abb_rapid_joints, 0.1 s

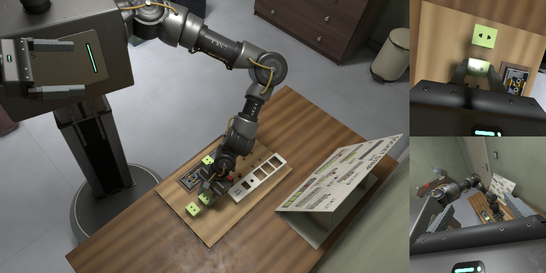R joints 103 32 -48 143 -50 -1 -37, 310 23 692, 7 95 -29, 99 -10 -8, 110. L joints 65 52 -115 100 -28 -10 -125, 419 291 53, 10 -36 -93, -96 -29 1, 43. Torso joints 886. Camera 862 21 1157, -51 29 -81, 45 89 3
T_ROB_R: MoveAbsJ [102.8,32.1,-47.8,142.8,-49.9,-0.7,-37.3], vmax, fine, tool0;
T_ROB_R: g_MoveTo 110.0;
T_ROB_L: MoveAbsJ [65.2,52.1,-115.5,100.4,-28.0,-9.9,-125.3], vmax, fine, tool0;
T_ROB_L: g_MoveTo 42.8;
Set_torso [885.5];

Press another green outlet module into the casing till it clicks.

T_ROB_R: MoveAbsJ [102.8,32.1,-47.8,142.9,-49.9,-0.8,-37.3], vmax, fine, tool0;
T_ROB_L: MoveAbsJ [66.5,53.1,-115.2,102.4,-29.5,-10.4,-124.4], vmax, fine, tool0;
T_ROB_L: g_MoveTo 33.4;
